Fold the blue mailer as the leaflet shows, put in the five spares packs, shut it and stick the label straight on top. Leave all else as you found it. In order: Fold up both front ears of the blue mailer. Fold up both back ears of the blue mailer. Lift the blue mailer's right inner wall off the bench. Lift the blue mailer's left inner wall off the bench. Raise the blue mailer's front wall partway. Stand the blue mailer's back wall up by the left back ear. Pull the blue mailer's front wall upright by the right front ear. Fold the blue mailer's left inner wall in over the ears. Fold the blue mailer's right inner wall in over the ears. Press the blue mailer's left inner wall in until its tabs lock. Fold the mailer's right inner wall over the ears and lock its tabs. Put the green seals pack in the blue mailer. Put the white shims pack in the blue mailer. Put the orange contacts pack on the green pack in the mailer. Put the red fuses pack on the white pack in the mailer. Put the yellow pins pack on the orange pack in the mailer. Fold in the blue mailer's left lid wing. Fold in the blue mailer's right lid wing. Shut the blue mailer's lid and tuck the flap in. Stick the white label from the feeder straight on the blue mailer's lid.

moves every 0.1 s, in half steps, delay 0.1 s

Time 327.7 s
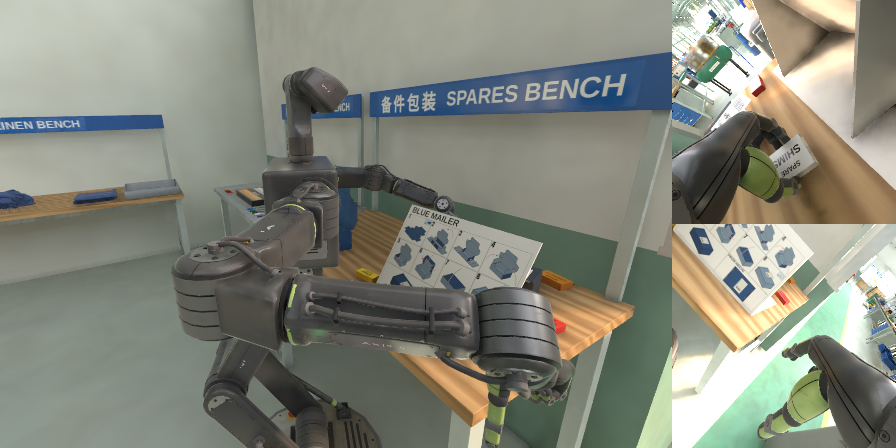C518 R552594334505600505569493572096t515489623i523600626m507604626r490540566l479539560e464546333 L599622503501600497465503594045t515485624i524424625m506425626r490459557l479460552e533556572

L487392513500498500500e484446523
L472404528r500499499l500499499e471454534
L454412542e454458542
L445416554e440464549
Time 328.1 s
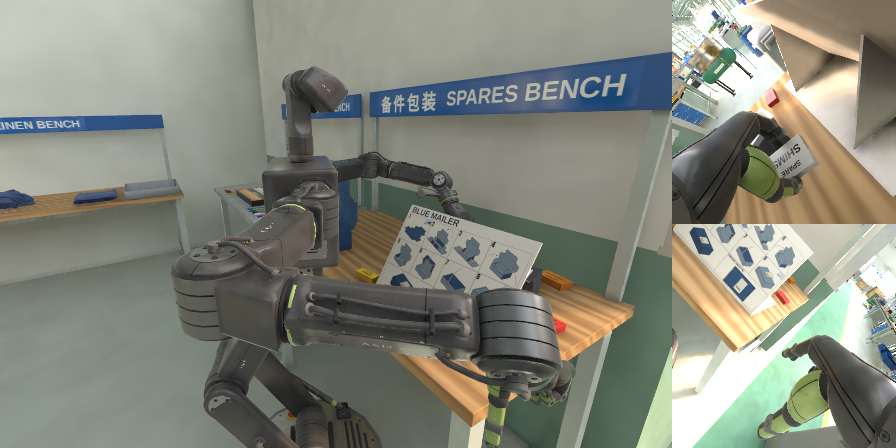C518 R553594334505600505569493572096t515489623i523600626m507604626r490540566l479539560e464546333 L595603507502600497465503593045t516485624i524424625m506425626r490458556l478459551e530547576

L441422557498498502500e434472549
L439422557e432476544
L435430559500498500500e426480542
L427446558e420488539
